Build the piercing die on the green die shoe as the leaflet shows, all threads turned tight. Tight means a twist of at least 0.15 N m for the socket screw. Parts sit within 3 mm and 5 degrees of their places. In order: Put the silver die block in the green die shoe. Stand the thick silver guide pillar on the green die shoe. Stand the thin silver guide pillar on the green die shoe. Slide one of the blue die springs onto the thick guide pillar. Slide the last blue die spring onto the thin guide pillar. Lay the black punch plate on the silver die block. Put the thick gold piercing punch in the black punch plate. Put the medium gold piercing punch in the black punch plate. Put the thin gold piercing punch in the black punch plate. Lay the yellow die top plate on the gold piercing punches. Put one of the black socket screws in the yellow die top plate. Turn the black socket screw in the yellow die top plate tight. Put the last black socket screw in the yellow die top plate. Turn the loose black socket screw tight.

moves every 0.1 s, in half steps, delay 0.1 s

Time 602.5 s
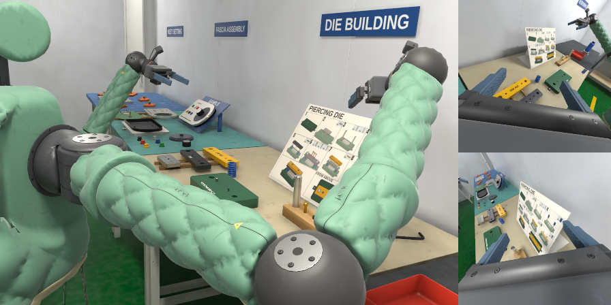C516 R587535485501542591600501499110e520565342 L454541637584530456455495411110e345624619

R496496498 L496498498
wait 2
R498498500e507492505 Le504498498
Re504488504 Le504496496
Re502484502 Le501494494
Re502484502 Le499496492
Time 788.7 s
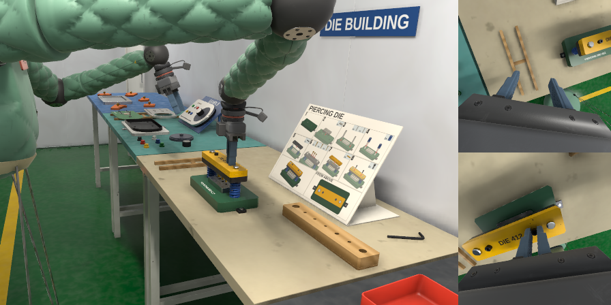C516 R504588529500600501515501401011e522484413 L458564609540591495489500401060e325556654

R500498496500610502500e501508512
R500498496498610500500
R498498496498606500500
R498498496500568500500
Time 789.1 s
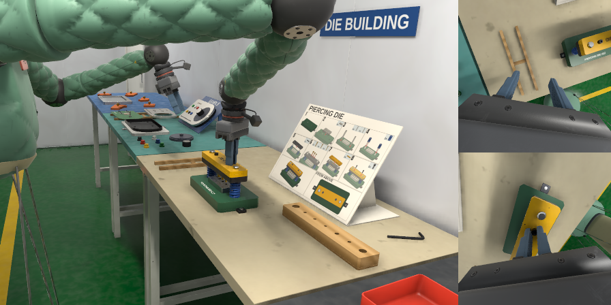C516 R504588529500600501432500426011e522484412 L458564609540591495489500401060e325555654

hold
R498498496500504500500
hold
R498498496500492500510
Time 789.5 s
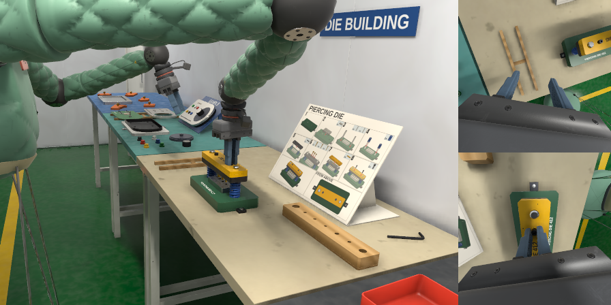C516 R504588529500600501418500442011e522485412 L459564609540591495489500401060e325555654

R498498496500454500507e501504512
R500498496500414500500
R500498498500394500500e501504514
R500498498500388500500
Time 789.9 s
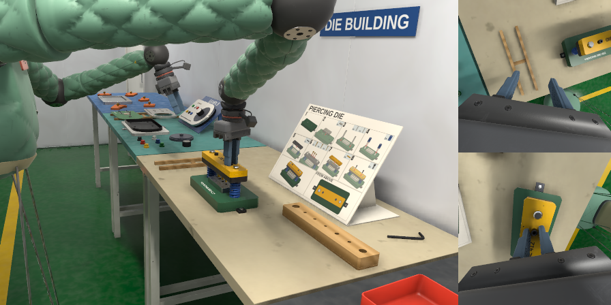C516 R504588529500600501440500420018e522485412 L458564609540591495489500401060e325555654

R498496498500388500500
R498496498502386500500e501504510
R500498496502388498500
R500498496502388498500
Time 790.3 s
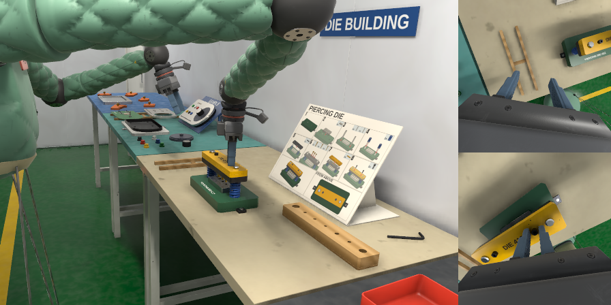C516 R504588529499600500516500401018e522484413 L459564609540591495489500401060e325555654

R498498498500390500500e503508508
R498496498500390500500
R500496498500388500500e501504512
R500498496502390500500
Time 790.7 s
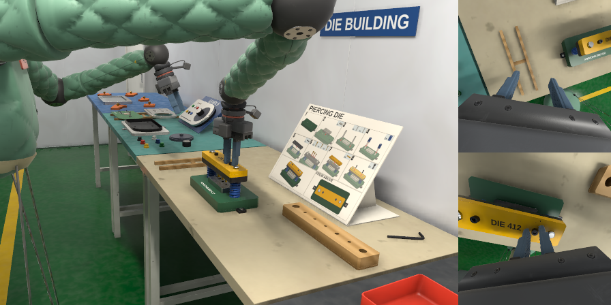C516 R504588529499600500588501452018e522484413 L459564609540591495489500401060e325555654

R500498498502386500500e501506508
R498498496502386498500
R498496498500390498500
R498496498500386500500e501504512
